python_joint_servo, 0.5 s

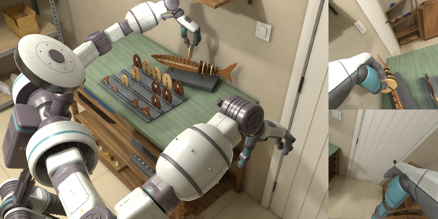R joints 33 109 20 99 104 -74 15, 617 -560 516, 0 0 -100, 100 0 0, 119, tips 21 -14 152, 30 130 154, 6 130 155. L joints 108 48 -55 54 97 -79 -46, 911 467 260, 3 -5 -100, -66 75 -6, 1, tips 22 -47 153, 30 -68 154, 6 -67 154. Torso joints 422. Base. Camera 58 -1144 1360, 29 70 -65, 91 -41 -3
right.servo_j([0.575, 1.910, 0.347, 1.720, 1.823, -1.293, 0.264])
right.gripper.move(0.119)
right.move_thumb(0.021, -0.014, 0.152)
right.move_index(0.030, 0.130, 0.154)
right.move_middle(0.006, 0.130, 0.155)
left.servo_j([1.882, 0.839, -0.961, 0.943, 1.693, -1.381, -0.807])
left.gripper.move(0.001)
left.move_thumb(0.022, -0.047, 0.153)
left.move_index(0.030, -0.068, 0.154)
left.move_middle(0.006, -0.067, 0.154)
torso.move(0.422)
base.move(0.000, 0.000, 0.000)

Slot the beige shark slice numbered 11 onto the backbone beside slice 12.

right.servo_j([0.576, 1.908, 0.347, 1.720, 1.824, -1.293, 0.265])
left.servo_j([1.892, 0.756, -0.964, 0.841, 1.663, -1.364, -0.855])
left.gripper.move(0.000)
left.move_thumb(0.023, -0.063, 0.148)
left.move_index(0.030, -0.058, 0.150)
left.move_middle(0.006, -0.061, 0.151)
